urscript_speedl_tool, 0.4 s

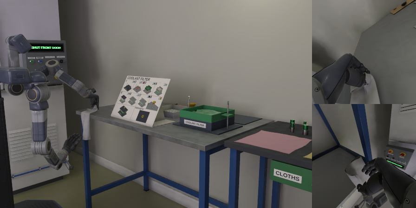R -538 574 1940, 72 -67 19, -26 0 97, 41, tips 15 19 124, 21 75 125, 4 75 125, -13 75 122, -27 77 109. L -437 381 2050, 12 97 21, -43 24 -87, 0, tips 17 -36 124, 25 -47 124, 5 -44 125, -13 -47 122, -27 -49 110. Base. Camera 1270, 0 17 99, 100 1 0

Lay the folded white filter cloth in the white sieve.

speedl(in_tool([0.037, -0.002, 0.047, 0.02, 0.00, -0.02]), a=5) # right
rq_move(147) # right
set_thumb([0.000, 0.000, 0.000]) # right
set_index([0.000, 0.000, 0.000]) # right
set_middle([0.000, 0.000, 0.000]) # right
set_ring([0.000, 0.000, 0.000]) # right
set_little([0.000, 0.000, 0.000]) # right
speedl(in_tool([0.000, 0.000, 0.000, 0.00, 0.00, 0.00]), a=5) # left
rq_move(255) # left
set_thumb([0.000, 0.000, 0.000]) # left
set_index([0.000, 0.000, 0.000]) # left
set_middle([0.000, 0.000, 0.000]) # left
set_ring([0.000, 0.000, 0.000]) # left
set_little([0.000, 0.000, 0.000]) # left
set_base([0.000, 0.000, 0.000])
